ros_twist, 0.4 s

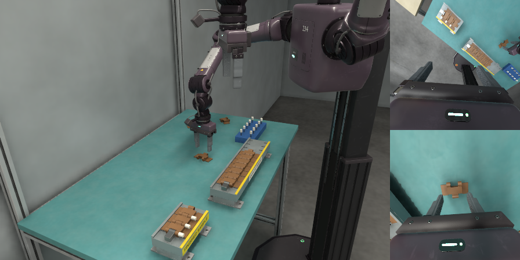R 459 -176 58, 0 0 -100, 70 -72 0, 58. L 438 266 481, 0 0 -100, 0 -100 0, 110. Base. Camera 614 1037 684, -9 -91 -41, -99 11 -3

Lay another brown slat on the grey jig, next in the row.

right_twist: {linear: {x: 0.003, y: 0.004, z: -0.056}, angular: {x: 0.00, y: 0.00, z: 0.02}}
right_gripper: {position: 0.058}
left_twist: {linear: {x: 0.000, y: 0.000, z: 0.000}, angular: {x: 0.00, y: 0.00, z: 0.00}}
left_gripper: {position: 0.110}
cmd_vel: {linear: {x: 0.000, y: 0.000}, angular: {z: 0.000}}
